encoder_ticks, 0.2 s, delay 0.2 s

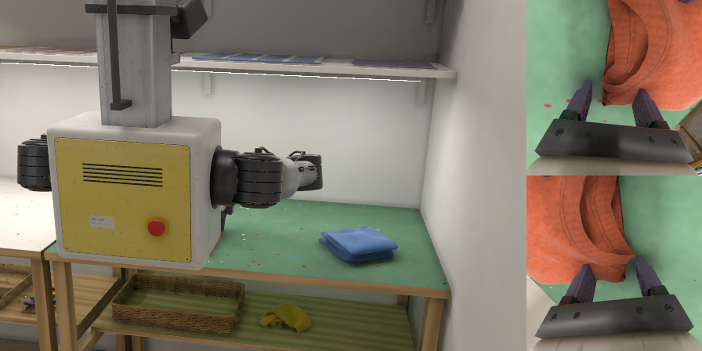R joints 78 16 -98 77 92 -78 -29, 539 -31 801, -18 7 -98, 98 0 -18, 64. L joints 78 25 -98 82 92 -78 -34, 542 98 801, -18 -7 -98, -98 0 18, 64. Torso joints 356. Base. Camera -984 -388 1456, 95 13 -29, 14 -99 3
2931,2234,938,2928,3094,1157,1716,64,2934,2330,935,2977,3097,1159,1665,64,356,0,0,2048

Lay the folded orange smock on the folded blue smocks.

2928,2240,936,2945,3089,1160,1727,59,2933,2335,934,2993,3093,1161,1675,59,355,0,0,2048
